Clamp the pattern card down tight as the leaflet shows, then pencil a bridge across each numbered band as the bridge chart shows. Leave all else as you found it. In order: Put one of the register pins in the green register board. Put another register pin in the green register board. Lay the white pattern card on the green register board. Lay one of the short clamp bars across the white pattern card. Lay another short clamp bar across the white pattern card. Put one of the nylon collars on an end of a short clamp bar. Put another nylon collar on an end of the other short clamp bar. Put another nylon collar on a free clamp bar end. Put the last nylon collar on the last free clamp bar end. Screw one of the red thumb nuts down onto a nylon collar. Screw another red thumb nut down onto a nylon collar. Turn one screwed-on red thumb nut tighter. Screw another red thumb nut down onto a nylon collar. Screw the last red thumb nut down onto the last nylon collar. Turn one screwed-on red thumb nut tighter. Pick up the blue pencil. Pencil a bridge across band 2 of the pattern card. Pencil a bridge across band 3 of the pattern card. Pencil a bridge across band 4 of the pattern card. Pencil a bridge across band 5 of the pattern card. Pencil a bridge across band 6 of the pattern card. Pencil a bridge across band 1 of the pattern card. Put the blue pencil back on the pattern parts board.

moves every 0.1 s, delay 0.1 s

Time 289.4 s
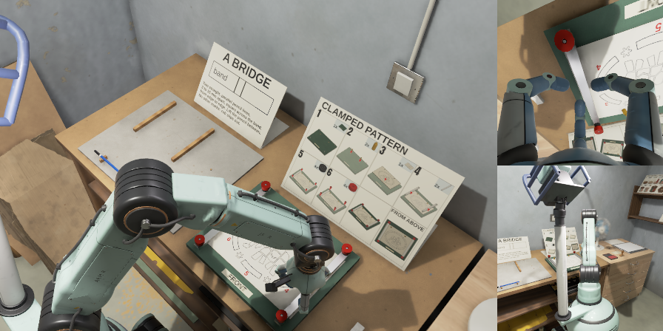C550 R531764369500600500487500599036t500474632i522513633m477513633e456657363

R485502485500456500500
R484502484499456500500
R485503485499456500500
R487503487500459500500
R490505490500464500500
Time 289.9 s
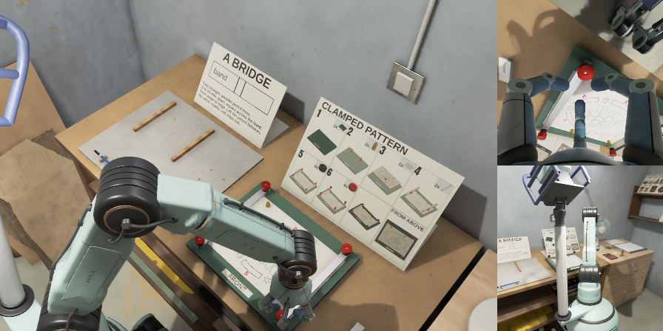C550 R523766361500600500419500558036t500474632i522513633m477513633e451654361

R495506495499473500500
R498507498499482500500
R500505500500491500500
hold
hold
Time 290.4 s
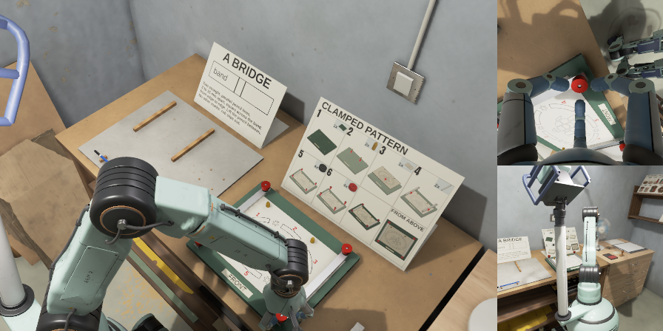C550 R521769359501600499403501525036t500474632i522513633m477513633e452654361

R500500500
R500505500
R500511500500500501500
R500513500500499501500
R500511499
